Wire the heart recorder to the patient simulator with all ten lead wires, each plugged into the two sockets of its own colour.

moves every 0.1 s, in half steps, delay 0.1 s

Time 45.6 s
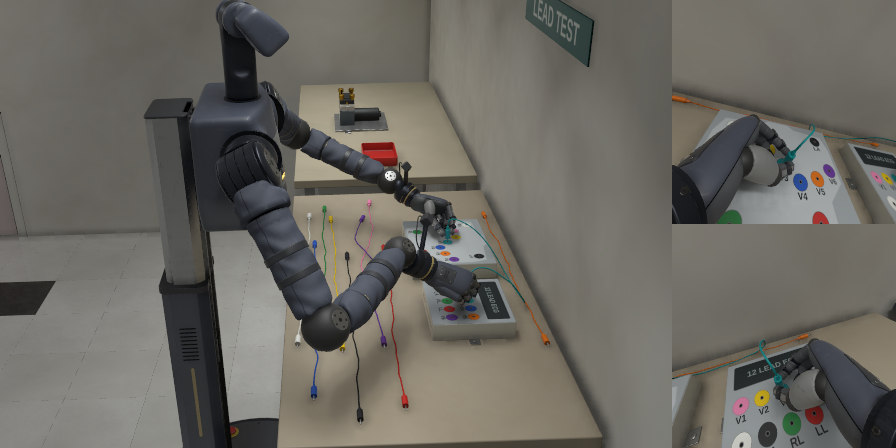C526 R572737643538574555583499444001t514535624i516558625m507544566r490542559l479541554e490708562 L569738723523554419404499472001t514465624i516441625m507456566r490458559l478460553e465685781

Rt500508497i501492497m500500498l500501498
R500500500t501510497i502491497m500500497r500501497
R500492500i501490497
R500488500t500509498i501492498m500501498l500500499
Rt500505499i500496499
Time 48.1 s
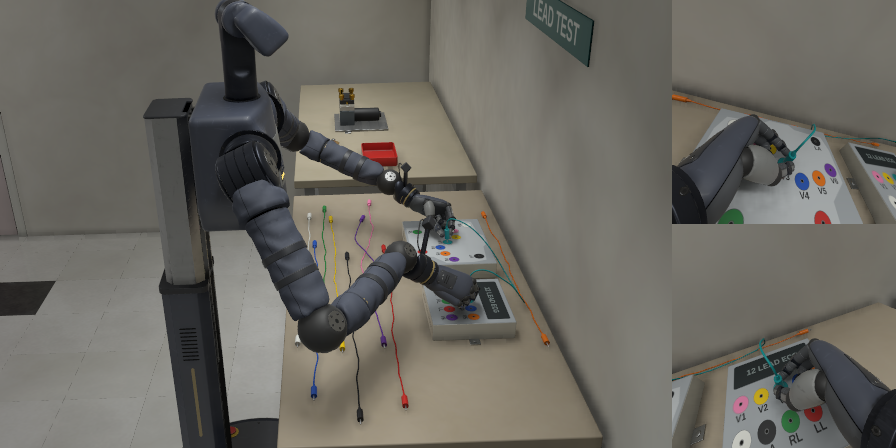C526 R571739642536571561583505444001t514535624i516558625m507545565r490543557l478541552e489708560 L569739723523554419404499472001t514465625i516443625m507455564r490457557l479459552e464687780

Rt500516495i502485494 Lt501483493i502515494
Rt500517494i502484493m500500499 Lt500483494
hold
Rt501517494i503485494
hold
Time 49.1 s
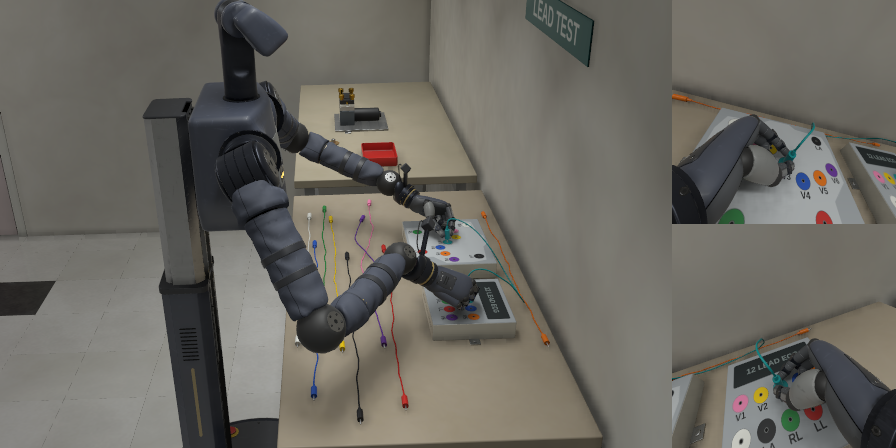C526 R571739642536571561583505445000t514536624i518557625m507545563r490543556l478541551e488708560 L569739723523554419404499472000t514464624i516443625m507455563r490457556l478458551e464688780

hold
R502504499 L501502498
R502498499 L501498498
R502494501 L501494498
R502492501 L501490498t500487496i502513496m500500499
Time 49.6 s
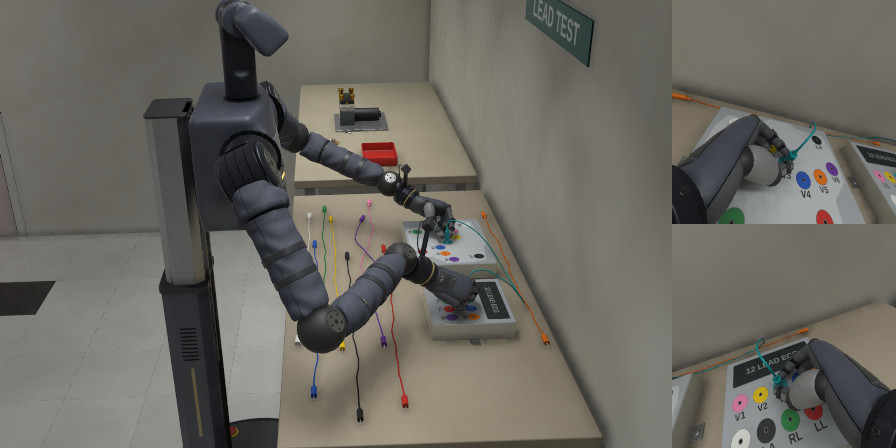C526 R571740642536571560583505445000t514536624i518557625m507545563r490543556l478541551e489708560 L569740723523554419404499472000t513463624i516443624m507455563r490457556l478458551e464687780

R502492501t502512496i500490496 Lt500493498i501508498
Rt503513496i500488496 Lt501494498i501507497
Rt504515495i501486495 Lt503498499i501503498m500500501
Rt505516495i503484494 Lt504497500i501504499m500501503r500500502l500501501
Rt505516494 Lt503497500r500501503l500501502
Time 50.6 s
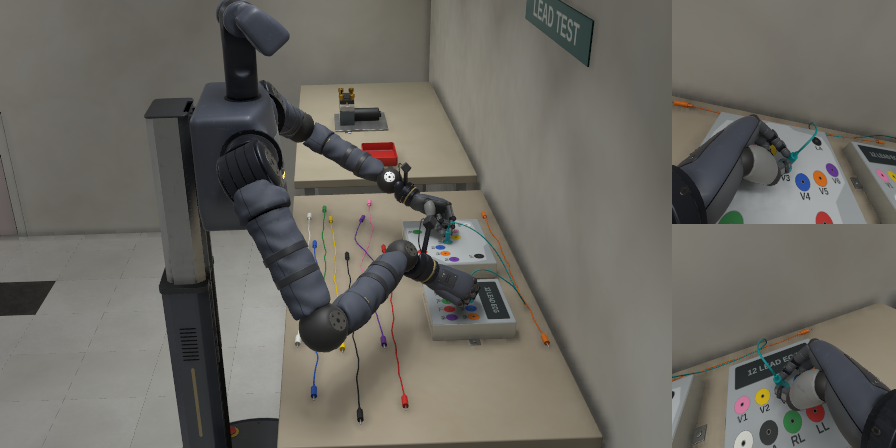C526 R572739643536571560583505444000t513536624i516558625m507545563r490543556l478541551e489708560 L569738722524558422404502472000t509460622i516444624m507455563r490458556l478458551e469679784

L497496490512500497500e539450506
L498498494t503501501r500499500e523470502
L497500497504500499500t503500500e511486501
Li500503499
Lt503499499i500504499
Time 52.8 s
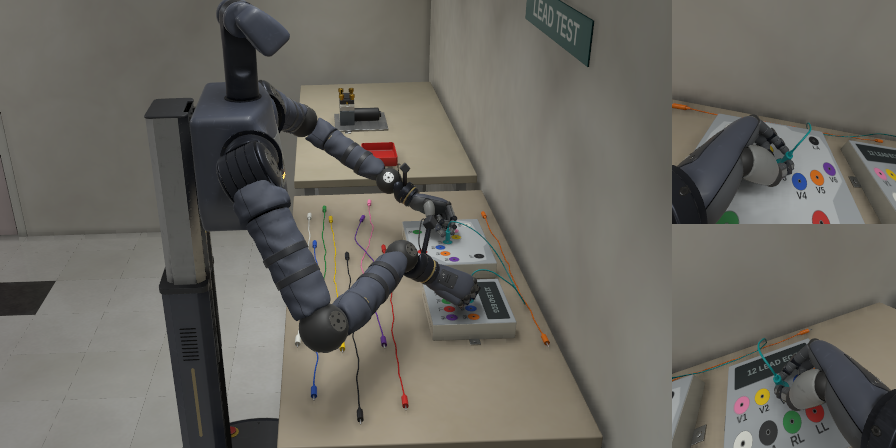C526 R572739643536571560583505444000t513536624i516558625m507545563r490543556l478541551e489708560 L569738722524559423404503472001t514463624i516439625m507456567r490458559l478460554e469678784

L502500499
Lt500496499
Rt504514496i502486495 Le493512496
Rt505517495i503484494 Li500504499
Lt501494498i501506498l501500499
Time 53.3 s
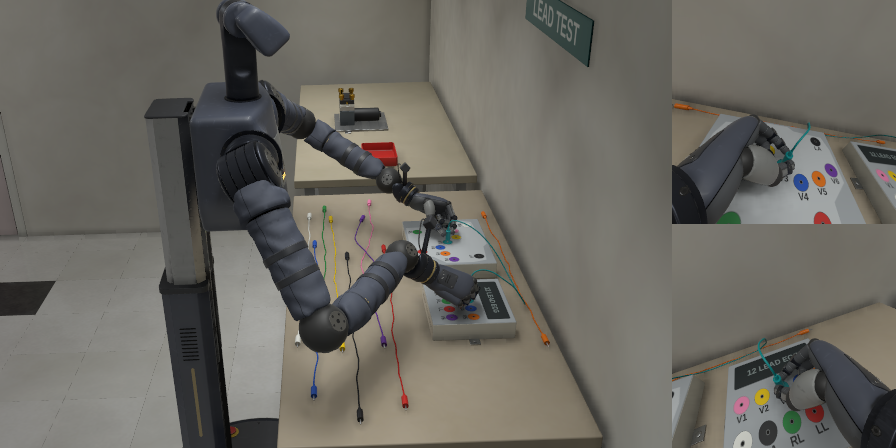C526 R572739643536571560583505444000t514536624i516557625m507545563r490543556l478541551e489708560 L569738722525558423404503472001t515464624i516439625m507456567r490458559l478460554e468679784

Ri503483493 L500502500m500500499r500500499
L500504500m500500498r500499498l500499498
L500506500t500494498
L501508502m500499498
Lt499493498i500507498r500500499
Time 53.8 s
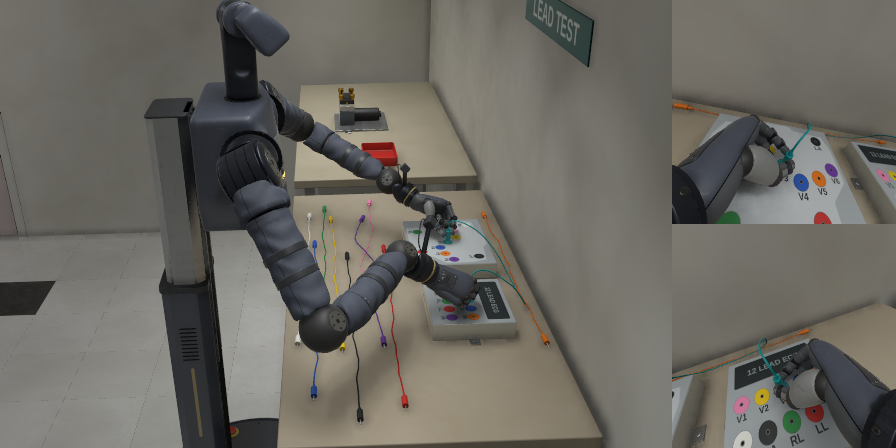C526 R572739643536571560583505445000t514536625i516557625m507545563r490543556l478541551e489708560 L569738722525558423404503472000t516463624i516440625m507456565r490458558l478459552e468680783

L498508501t499491497i501509497l501500499
Lt499489497i501510497m500500499
Lt499488496i502512496r500499499
Lt499486495i502513496m500500499
Rt503515494i503485494
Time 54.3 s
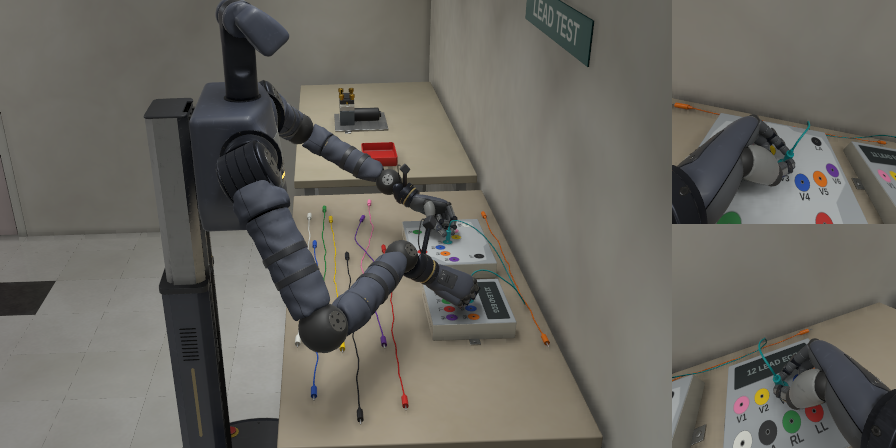C526 R572739643536571560583505444000t514536625i516557625m507545563r490543556l478541551e489708560 L569738722525558423404504472000t517463624i516440624m507455563r490457556l479459551e467682783

Rt501507498i501493498 L500504500t500494498i501506498
Rt500499500i500501500 L500500500t500501500i500499500r500501500
Rt500498500i499502500 Lt500502500i500498500m500500501
R500498500t501497500i500503500 L499498498
R500496500498500501500t501497500i500503500 L498494494502502501500e495508497
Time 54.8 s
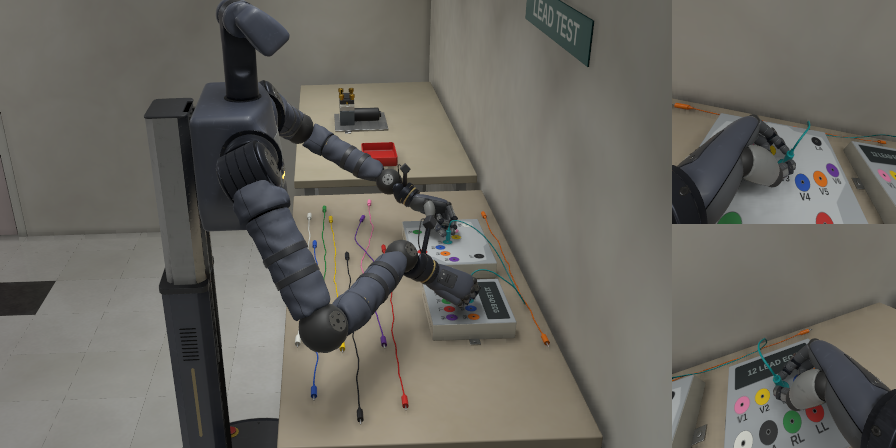C526 R572738643536571560583505445004t514534625i516560625m507545563r490543556l478541551e489708560 L569739722525558423404503472003t517465624i516438625m507455563r490458556l479459551e467682783

R500492500494500500500t501497500i500503500 L499490496507502502500e485522492
R498490501492500500500t500497500m500498503r500499502l500499501 L500490500510500506500
R500490500492500500500t500499500m500499503r500498506l501498505 L501488502510498506500
R501486502490500501500m500499507r500499505l500499504 L501484498514500506500
R501482502488500501500m500500504r500499503l501499503 L501484498517500510500i500502500
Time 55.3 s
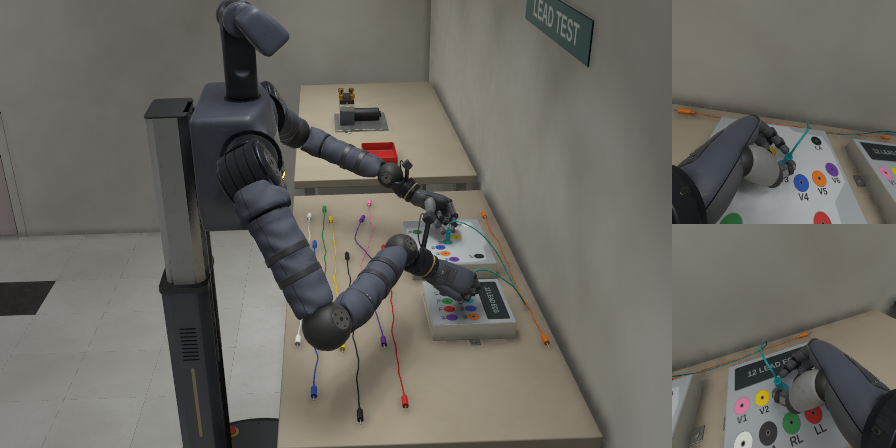C526 R572736643536575556583502444008t514530625i516563625m507544565r490541560l478540554e491708561 L569736722522565427404502472003t517465624i516438625m507455564r490458556l479459551e465685782

R501488502490500503500t501500500r500500502l500500502 L501486498512500507500t500501500r500500501l500500501
Rm500499504r500500502 Lt499504500i499501500m500501505r500501502l500502502
Rr500500502l500500502 Li499499500m500500504r500502506l500502505
Rr500500502 Lm500501507r500500504l500501503
Rt500504500i500497500m500501503r500499503l501499503 Lt499498501i500501501m499501507r500501507l501501506
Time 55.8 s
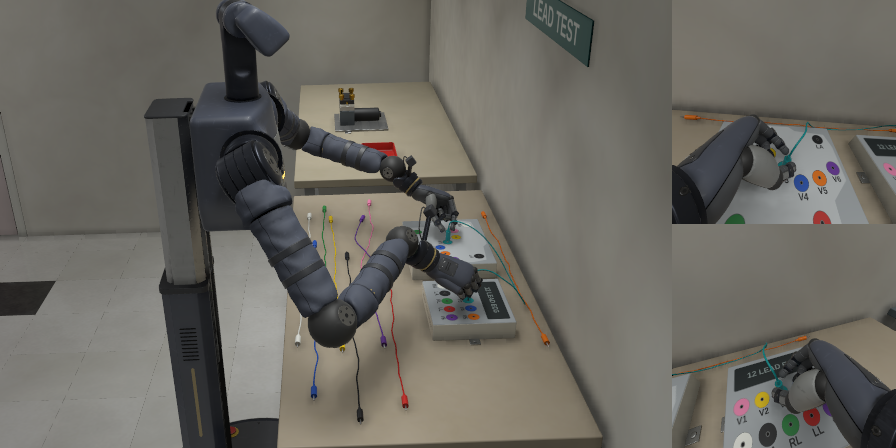C526 R572734643535578552583500444007t515530625i516563626m507543572r490541563l478540557e493707563 L569734722519571432404500473006t516468624i515438625m507456568r490459560l478461555e465686781

R501500502t500506500i500495500 L502500499t499496501i500503501
R499498504t500506500i500495500 L501500498i500504500
R499498504t500503499i500498499 L501500496t500498499
R501500502t500508497i501492497m500500499r500500499l500501499 Lt500492497i501509497m500500499r500500499l500499499
Rm500500497r500500497l500501498 Lt500497499i500503499m500499500r499500500l500499500
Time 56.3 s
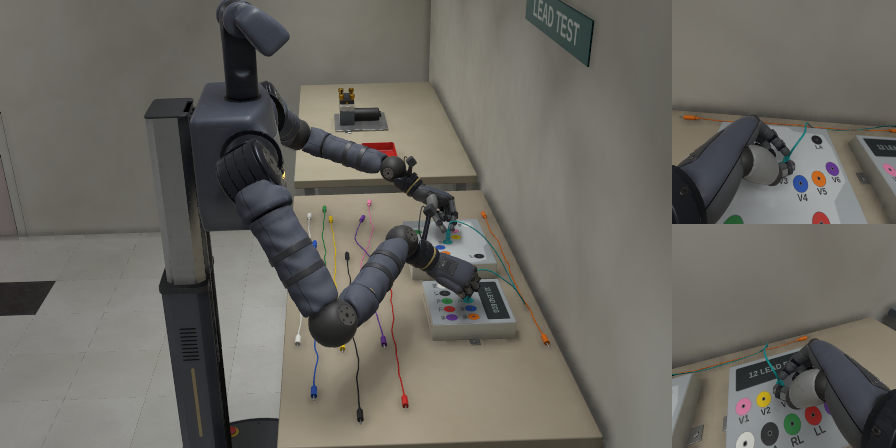C526 R572734644535578552583500444000t515536624i516559625m507544574r490540566l479539560e493707563 L570734721519571432404500473000t515464624i516442625m506457574r490460566l479461559e465686781

Rl501500497 Lt500491498i501508498m500500498r500500499l500499499
Ri501495499m500500497r500500497l501500497 L500502500t501486495i502513495m500500497r500500497l500500497
R499504498m500500497r500500497 L500504500t502483494i503516494
R499506496m500500497r500500497l500500498 L499506502m500500497r500500497l501500497
R498510494m500500497l500501498 L499508504m500500497r500500497l501499498
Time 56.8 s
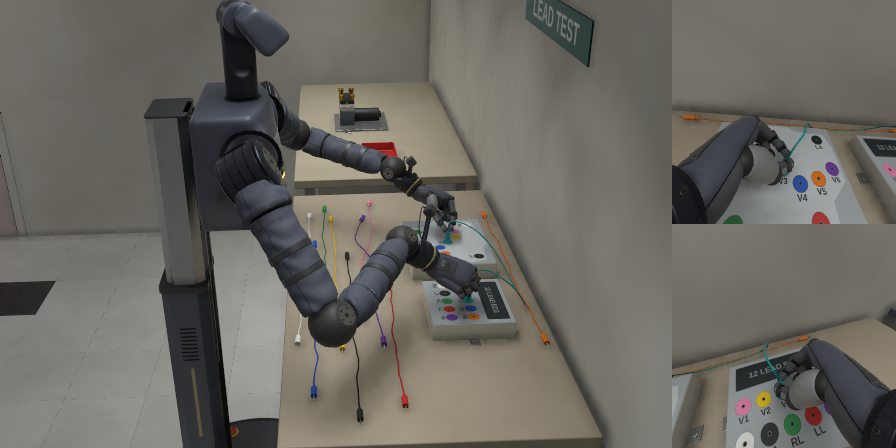C526 R572734643535578552583500444000t516538623i517556625m507544569r490540561l479539556e493707563 L570734721520571432404500473000t516461624i517445625m506457571r490460562l479461556e465686781

R499516496t500505499m500500497r500501498 L499514504t501485494i502514494m500500497l501499498
R501520498 L499520504t500487495i501513495m500500497r500500497l500500498
R502524499 L501524502t500488496i501512496m500500497r500499497l500500498
R502528499m500500501r500501500 L501528502i502511496m500500497l500500498
R502532499r500500501l500500501 L500530500t499489496i502511496m500500497r500499498l500499498
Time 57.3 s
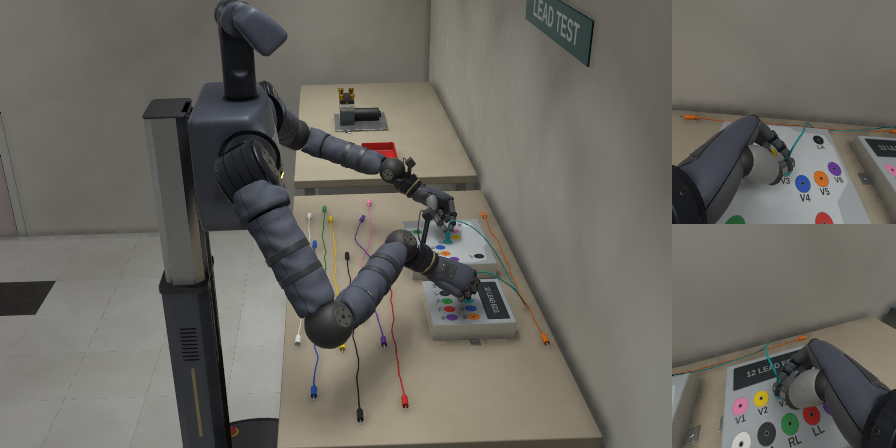C526 R572736643536577553583499444000t518538624i517556625m507544567r490541560l479540554e492708563 L570735722521570432404501472000t517461624i516445625m506456566r490460558l479460553e465686781

R502534499m500500502 L498532501t499490497i502509497m500500497r499499498
L498532501t498491497i501508497m500499498
Lr499499499l500499499
Lt497492497i500507497r500498499
Lt497491497i500508497
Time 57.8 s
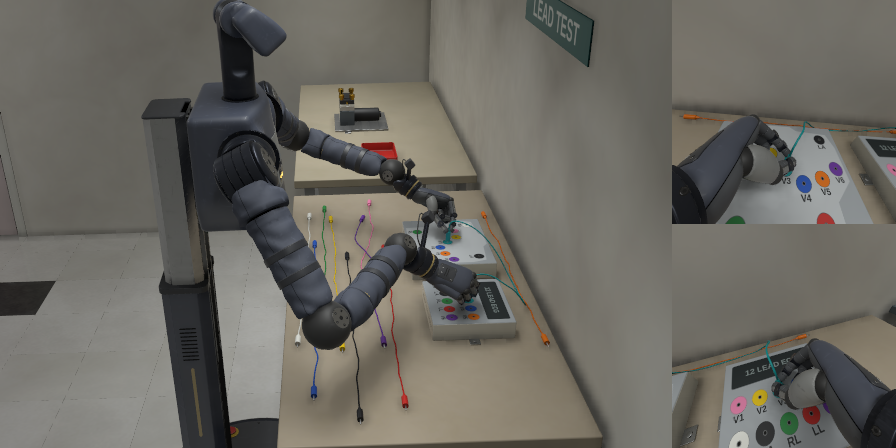C526 R571737642536577553583499444000t519537624i517556625m507544569r490541561l478540555e492708563 L570736722521570431404502472000t519461624i518445625m506455563r490458556l478459551e465687780

Lt497488496i501512496
L498522499t498484494i502515494
L497514497t498483494i502516494
L497510497t498485494i501515494
L499510498t498487495i501514494
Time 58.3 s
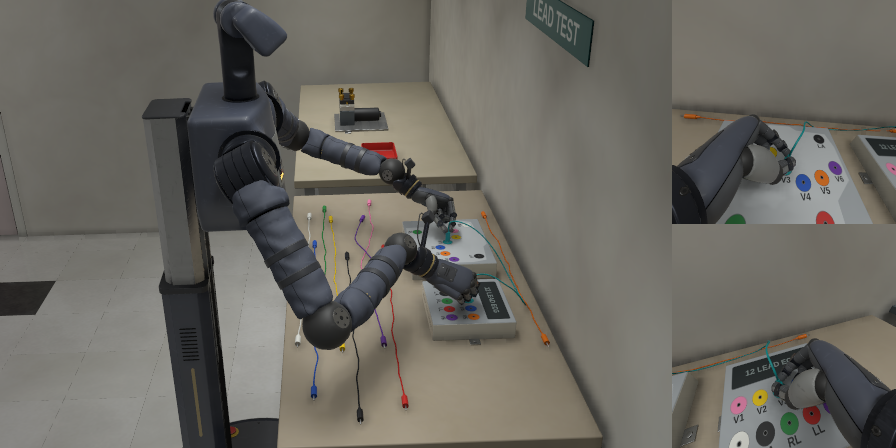C526 R572737642536577553583499444000t519537624i517555624m507544569r490541561l478540555e491708563 L569736722520570432404501472000t518460624i518444625m506455563r490457556l478458551e465687781

L500516500t498489496i501512495
L500522500t499491497i502509497
L500528500t499491497
L500534500i501509497
hold
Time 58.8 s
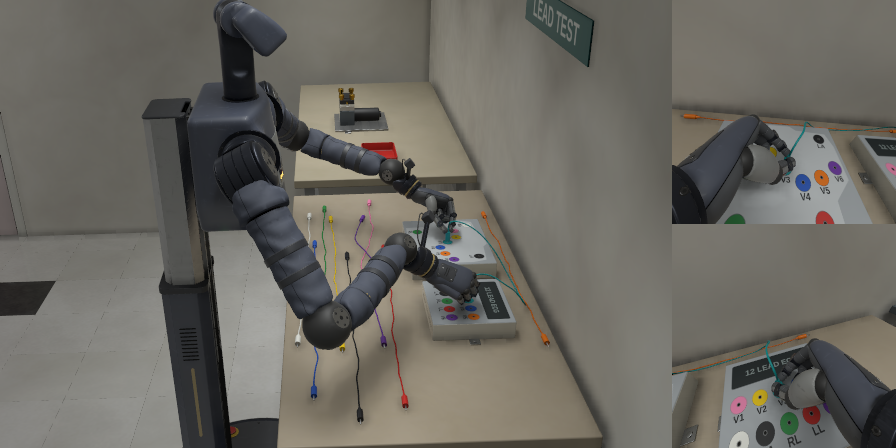C526 R572737642536577553583499444000t519537624i517555624m507544569r490541561l478540555e492708563 L569736722521570431404502472000t518461624i517444625m506455563r490457556l478458551e465687780

L498532501
R502524501
hold
hold
R502508499t498503499i500498499e505496496 L500508500t498491497i501508497r500500501l500500501
R502492499t500501500i500499500e509492495 L500492500t497498499i500502499m500500502r500502504l501502502
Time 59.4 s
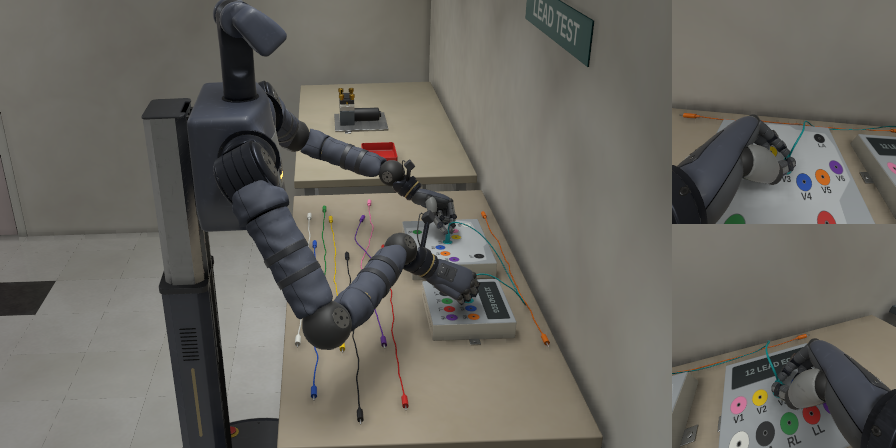C526 R571737642536577553583499444000t519537624i517556625m507544569r490541561l478540555e492708563 L569737722521570431404502472000t518461624i517444625m506455563r490457556l478458551e465687780

R502490499t500498500i500501500e508494498 L500490500t497507500i499494500m500501507r500503508l500501504
R501486498t501497500i500503500 L499486504t498510500i499491500m500503508r500502505l500502505
R498468486498498499500t501497500i500505500 L499468519504500499500t499509501i499491501m500501508r500501503l500501504
R501450475490496501500t499495500i499506500m500500501r500500501l500500501 L506450538511500501500m500500505r500500502l500500502
R521440469473490508500t498495500i499505501m500500502r500500502l500499502 L522438556530504504500t500502500i499498500m500500502l501500502
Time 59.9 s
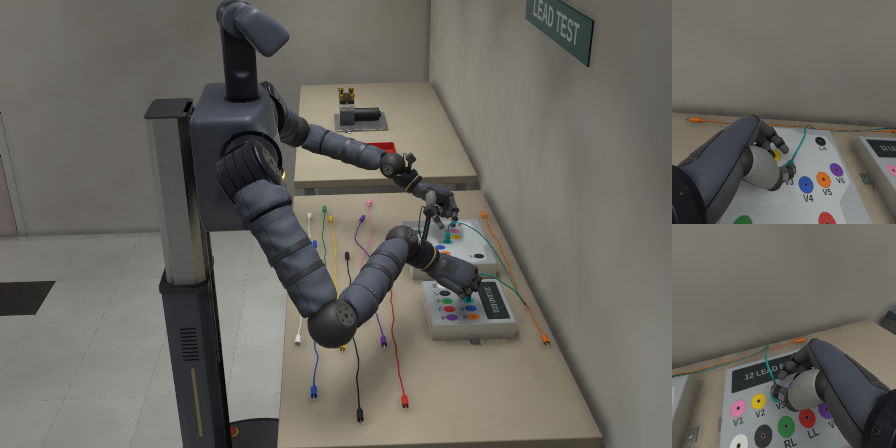C526 R571732640535579551584499445003t519534624i517559624m507544569r490541561l478540555e493706561 L570731725520572433404501472009t515471624i515436625m506457572r490460562l478461556e465684782

R544436471454484513500t497496500i498504501m500499503r500500503l501499503 L537434566550506507500m500499502r500500502
R559442473444480514500i499503501m499499503e588430519 L550442573561506510500r500500502
R562452476440478515500m499500503r500500502l500500502 L556452574565506511500m500499501r500500502l500500502
R564460478438478515500t499500500r500500502l500500502 L557462571567508508500
R566468477438478515500m500501502 L558470573567508508500
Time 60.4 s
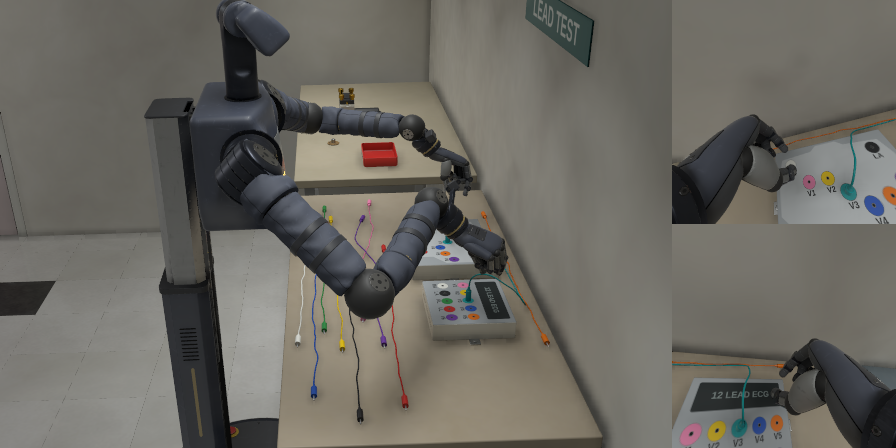C526 R584717631519597514592488463010t516529624i515564626m506543573r490541564l479539558e511691563 L581717745511596475402506479011t515471624i515435625m506456574r490460566l479460559e475675784

R568478477440478515500m500500501 L558478575567508508500
R570486476439478513500m500500501r500499501 L558486575567506508500
R568496477439478513500 L559498577567506508500
R566504475439478513500e538454554 L559508577567508508500
R559516475444480514500e529464552 L553520572562508508500e552496465
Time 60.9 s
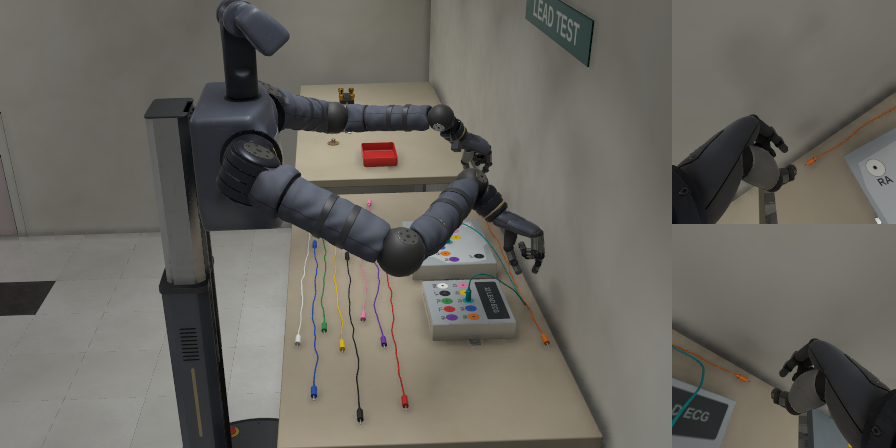C526 R602713623507592462599488489010t515529624i515564626m506543574r490540566l479539560e526676576 L597713768504594534401508491011t515471624i515435625m506456574r490460566l478460559e493673776

R552526477451482512500 L546530562554506508500
R537538483467488507500 L531538545538504504500
R522540488482492503500 L518544528521504502500
R507528494492496500500 L508532512511502501500
hold
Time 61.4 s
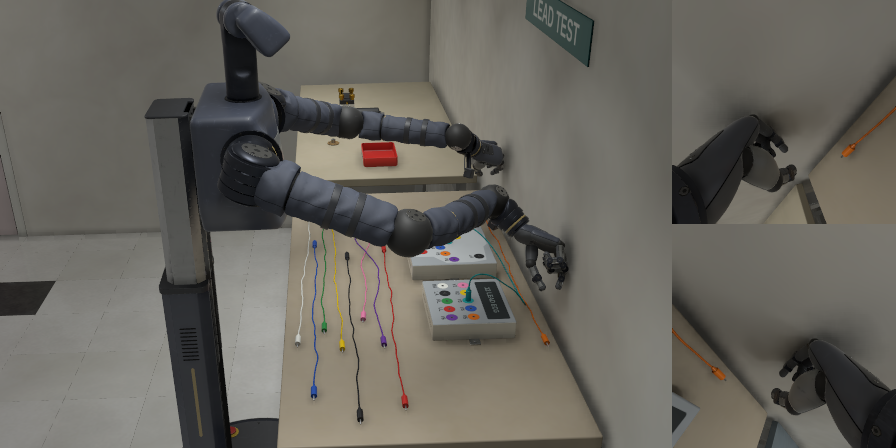C526 R612720617506575434600496504009t515529624i515564626m506543574r490540566l479539560e531673588 L606721782501575566400504497011t515471624i515435625m506456574r490460566l478460559e503674766

hold
L500502500
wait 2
R502500499
Re501502498 L500498500e499504504
R500498500e503508495 Le498510507
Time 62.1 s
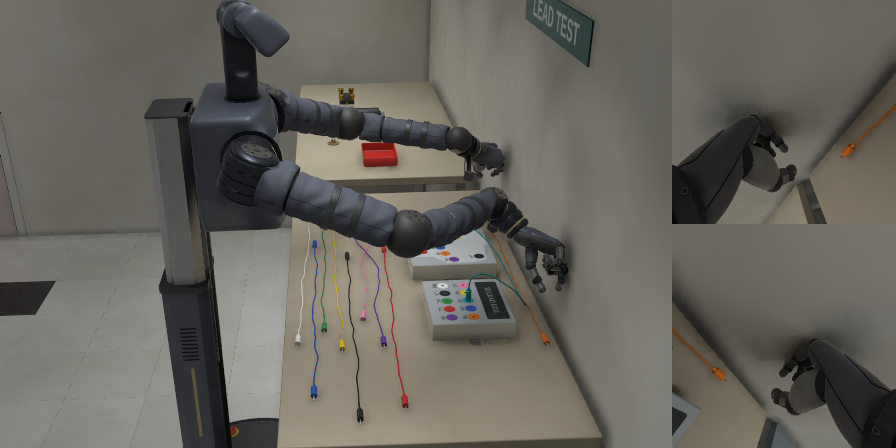C526 R612721617507575434600495504009t515529624i515564626m506543574r490540566l479539560e531673588 L606721782502575566400505497011t515471624i515435625m506456574r490460566l478460559e503674766

Re503514495 Le498516507
Re503516495 Le498518507
Re505518495 Le500522506
Re505520495 Le500524506
Re505520495 L500500500e500522506
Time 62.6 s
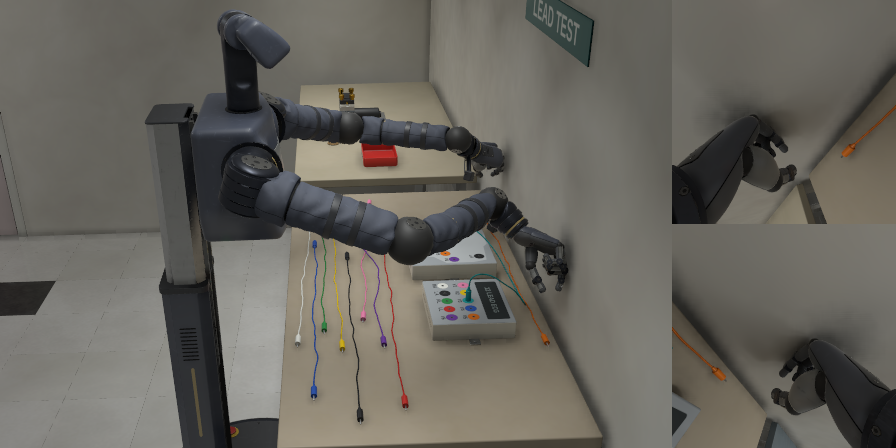C526 R612721617507575434600495504010t515529624i515564626m506543574r490540566l479539560e532678586 L606721782502575566400505497011t515471624i515435625m506456574r490460566l478460559e503680768

R502500499e503518497 Le500520506
Re501514498 L500500500
R500502500 L500502500
Ri499501500
hold
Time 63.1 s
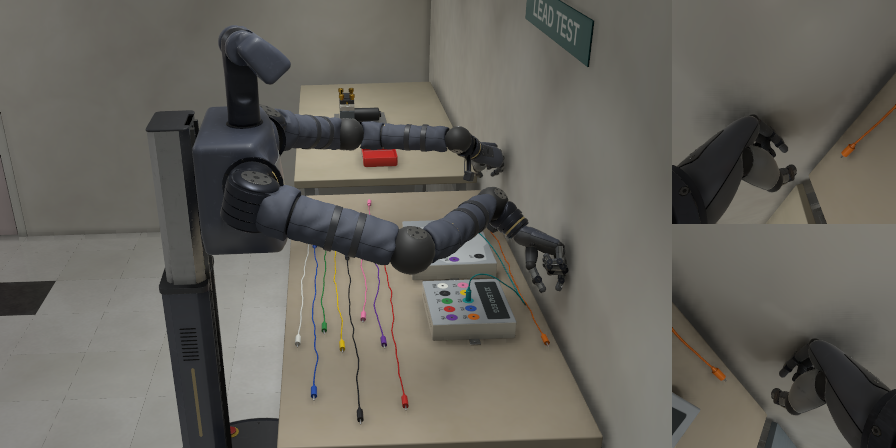C526 R612721617507575434600495504009t515529624i516564626m506543574r490540566l479539560e532681586 L606721782502575566400505497011t515471624i515435625m506456574r490460566l478460559e503683769

Ri499502500
Ri500501500
hold
R502504499i500501500 L500502500
R502526499 L500526500
R502556499 L502554499
R502580499501500502500 L501578498
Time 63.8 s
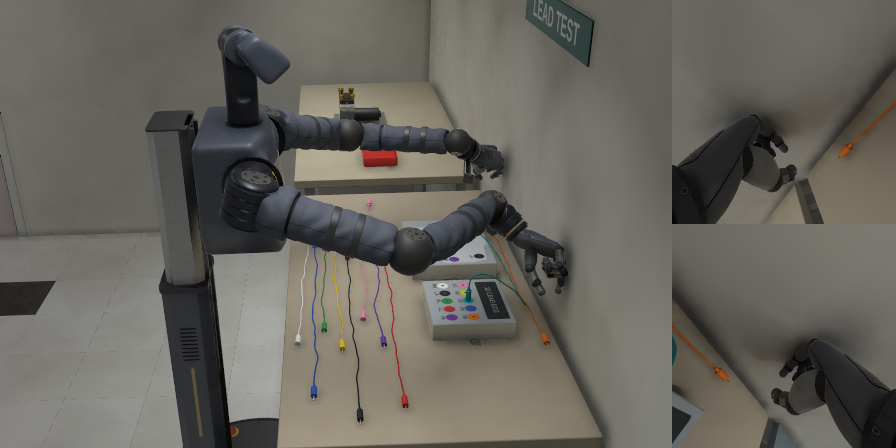C526 R612726617507575434600495504010t515529624i515564625m506544574r490540566l479539560e532683587 L606726782502575566400505497011t515471624i515435625m506456574r490460566l478460559e503685768

R502588499 L502586499499500498500
R502578499 L502578499
R500562500 L500560500
R500536500i500503500 L499534498
Ri499503500
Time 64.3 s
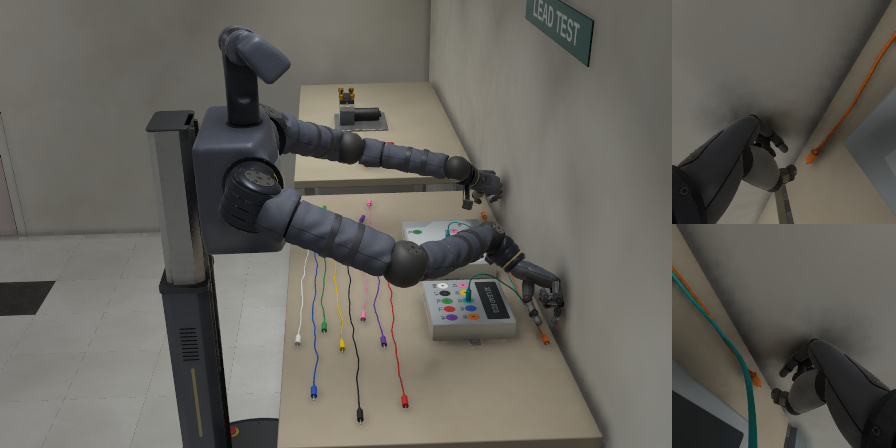C526 R612743617507575435600495505010t515529624i515564625m506544574r490540566l479539560e530691590 L606743782502575566400505497011t515471624i515435625m506456574r490460566l478460559e503692764

Ri500501500 L500500500
hold
R502500499i500502500 L500502500
R504514499500502500500 L501516502
R504530499i499502501 L501532502500502500500
R504538499500502500500i499503501 L502538501
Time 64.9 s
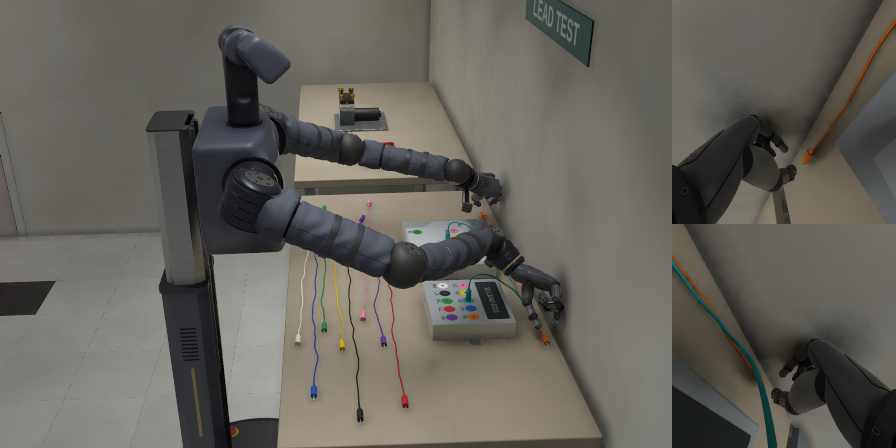C526 R612745617507575435600495504009t515529624i516563625m506544574r490540566l479539560e529692591 L606745782502575566400506497011t515471624i515435625m506456574r490460566l478460559e503693764

R504536499i499503501 L502534499
R502530499i499503500 L502528499
R502524499 L500522500
R502516499 L501514498
hold
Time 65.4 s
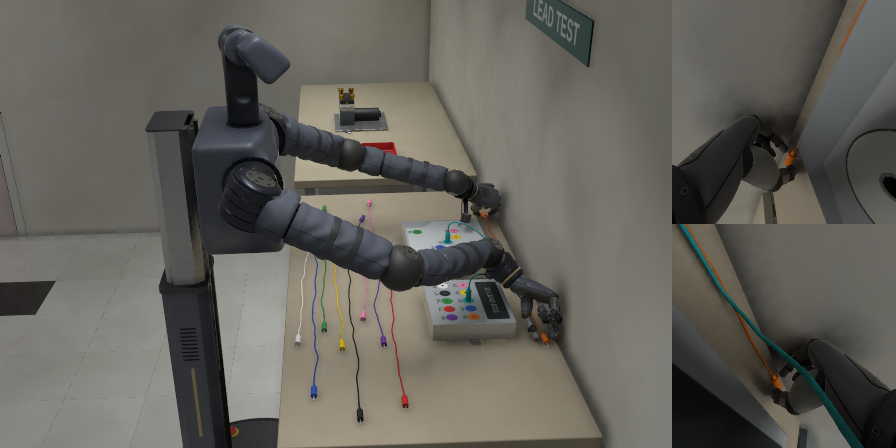C526 R612753617507575435600494504009t515529624i515564625m506543574r490540566l479539560e528695594 L606753782503575566400506498011t515471624i515435625m506456574r490460566l478460559e504696761

hold
hold
Rt500505500i500496500 Lt502496500i501504500
Ri501495500
R502502499t501505500
Rt502505500i501495500 Lt502496500i500504500
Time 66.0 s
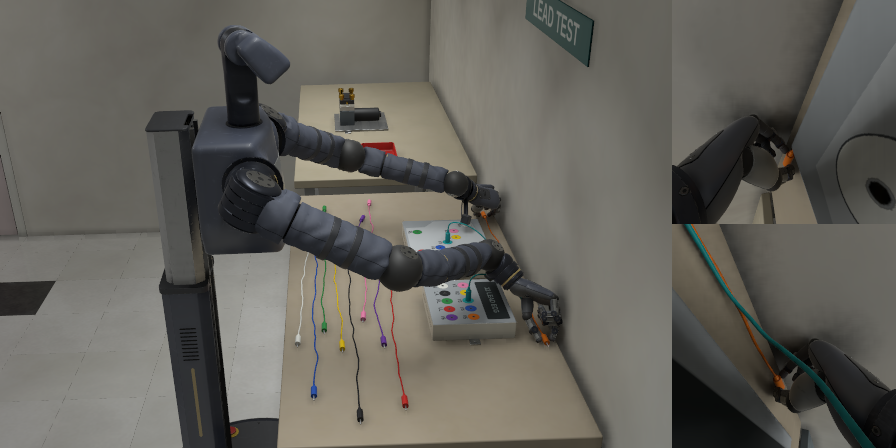C526 R612753617507575435600494504004t513533624i516561626m506543574r490540566l479539560e528695594 L606753782503575566400506498007t513469624i516438625m506456574r490460566l478460559e504696760

Rt502504499i501496499r500500499l500500499 Lt502496500
Rt502508497i501492497m500500497r500500497l500500497 Lt502496500i500504500
Rt502510496i501490496l501500497 Lt502496500i500503500
Rt502508498i501492498m500500497r500500497 Lt502497499i500503499
Rt501505499i500497499m500500497r500500497l501501498 Lt503493498i501507498m500500497r500500498l501500498
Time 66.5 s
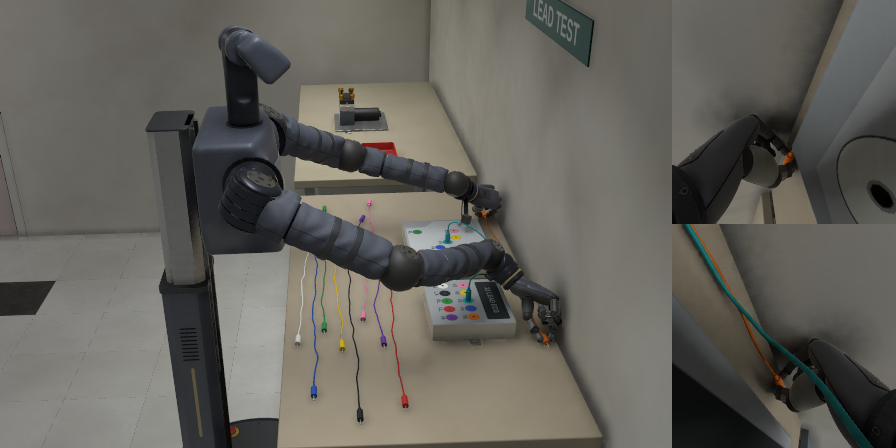C526 R612753617506575435600495503001t514535624i516558625m506543571r491540563l479539557e528695594 L606753782503575566400506498003t513467624i516441626m506456574r490460566l478460559e504696761

R501498502m500500497l500500498 L500500500t503489496i502510496r500500497
R497480505502500501500m500500497r500501498l500500498e509488489 L497482490498500501500t503490497m500500497l501500497
R494460508506500500500i501496499m500500497l500501498 L494462479494500500500t502492498i501508497m500500497r500500497
R483444507523502500500 L487440460477498498500t501495499i500504499m500500497r500500497l500500498e482476534
R474436505541504499500r499501499 L478430444460496497500t501496499i500503499m500500497l500500498e476470540
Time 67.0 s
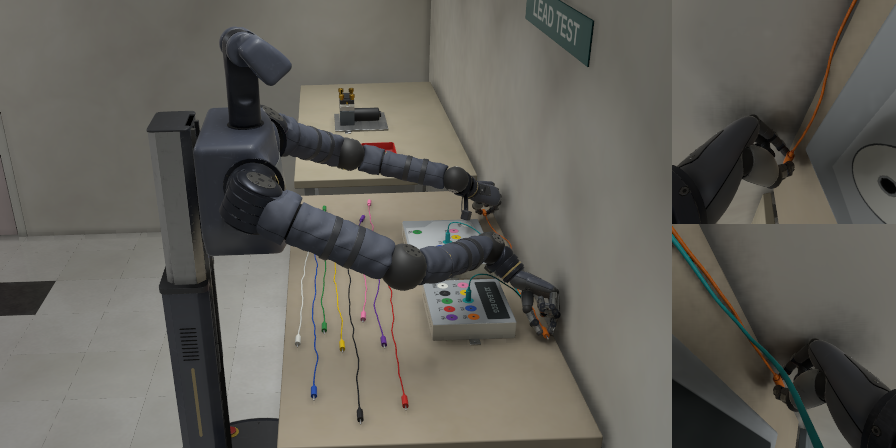C526 R611748618506578438600495503001t514535624i516559625m506544567r491541560l479540554e529693592 L605749779503578563400506498001t514465624i516443625m506456570r490460563l479460556e503696763

R468432503555506497500 L470428429446496494500t501495499i501504499m500500497r500499497l500500498
R464436504562506497500t501506498i501494498r499501499 L468436422438496492500t501494498i501506498m500500497l500499498
R461442503564504499500t501507498i501492498m500501499r500501498l500500499 L467442418434494494500t501493498i501507498m500500497r500499498l500499498
R459446503564504499500t501508498i501491497m500501498 L466446414434494494500t501492498i501508498m500500497r500499498l500499498
R457452502564506499500t501509498i501491497m500501497r500501498l500501498e455512421 L463450411434494494500t501491497i501509497m500500497r500499498l500499498
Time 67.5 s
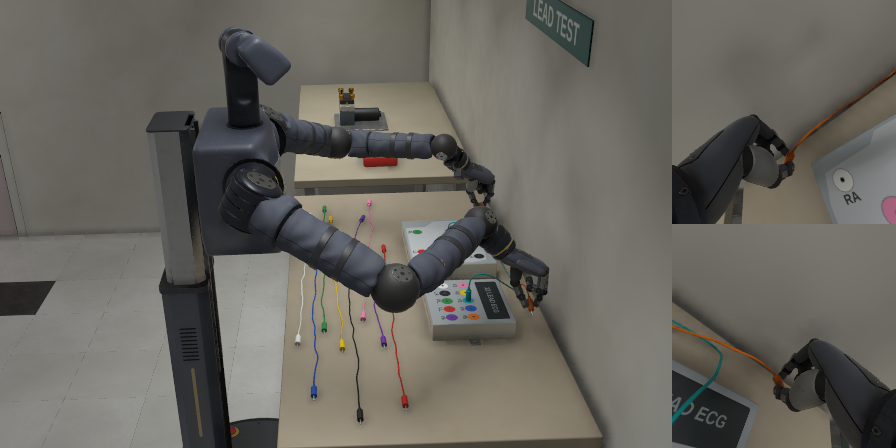C526 R602732622507599485600492496001t514535624i516558625m506544566r490542559l479541553e524692570 L597732757506599516401508490001t514465624i516442625m507456566r490459559l479459553e495690773

R457456502566506498500t501511497i501490496r500501498e450514427 L462454409434496494500t501490497i502510497m500499498
R455460502566504498500m500500498 L461458405434496494500m500499498r499499498
R454464505564504499500l500500499 L460462401434496494500e463510515
R452468505564504499500 L458466395436496495500l500500499
R450472508562504499500 L456470394438496494500
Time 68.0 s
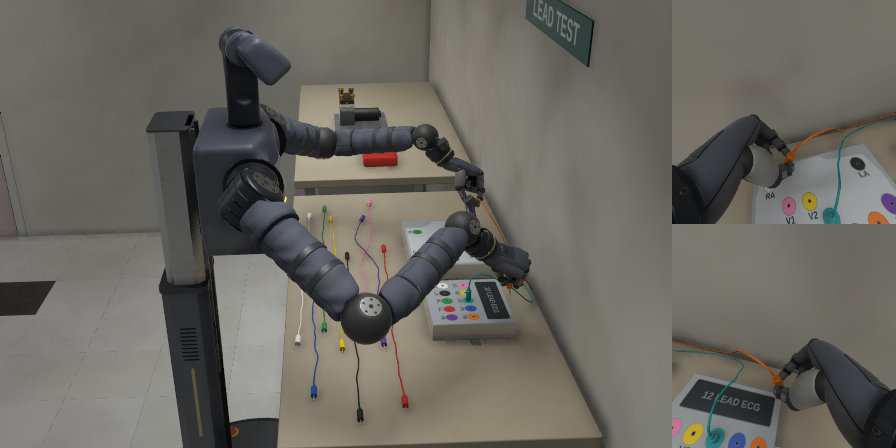C526 R589719625511587548599496486001t514535624i516557625m506545563r490543557l478542551e505698548 L586720727513587453402504481001t514465624i517443625m507455563r490458556l478458551e483693778

R452478507552504500500 L458476395446496494500
R457482508541504499500 L463482404457496495500
R467488507529502498500t501509497i501492498r500500499 L472488423470498498500t501492498i500508497
R475494507516500500500t501505498i501496499 L479494441483500499500t501495499i500504498
R487498506506500500500t500504499m500500502r500500501l501500501 L489496468t501496499i500503499m500501502r500500501l501500501
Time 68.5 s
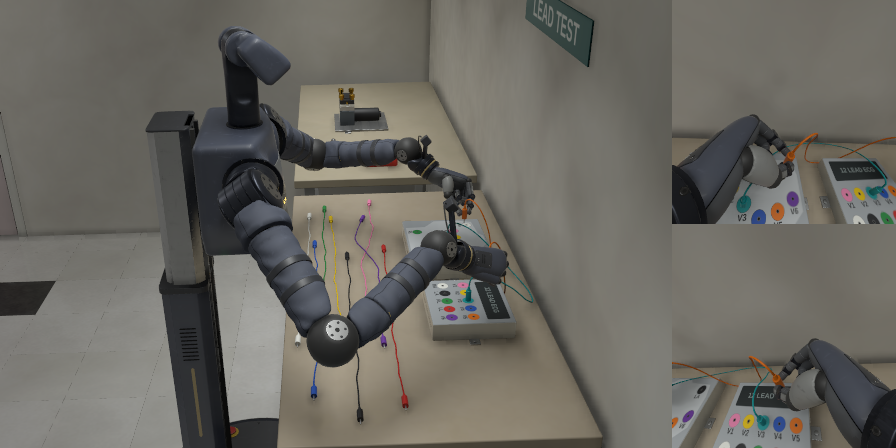C526 R579714628513567573599499483001t514535624i516558625m506545563r490543556l478542551e494703541 L577714704517567428403501477002t513466624i516443625m507455563r490458556l478458551e479701776

Rr500499502l501499502 L495500489498500501500m500501503r500500502l501501502
Rm500499503r500499503
Ri500496499l500499502 Lt501496499m500500502r500501502l500501502
hold
hold
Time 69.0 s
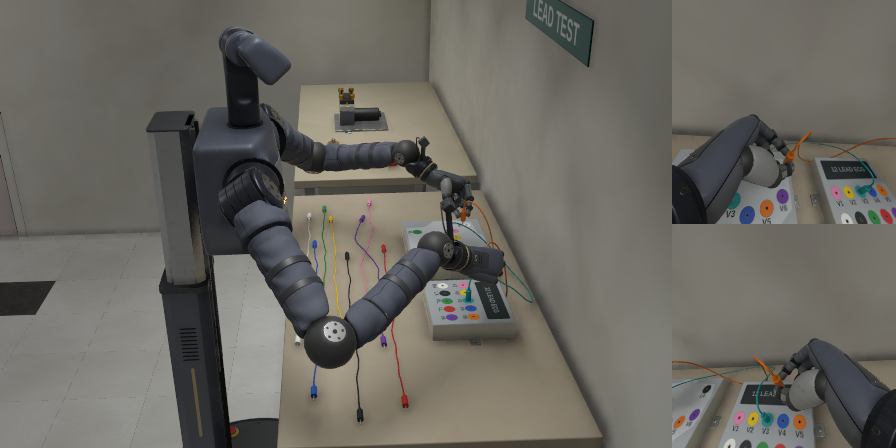C526 R578714629513566574599500483001t514535624i516558625m506544566r490542559l478540553e493703541 L576714701517565426403500477002t514465624i516442625m507456566r490459559l478460553e479702775

hold
hold
hold
R490502493502514501500 L481502507499486498500
R477506484504530501500 L462504513497472497500
R468518482507542502500 L450516514495460495500t501495499i501506498m500500501
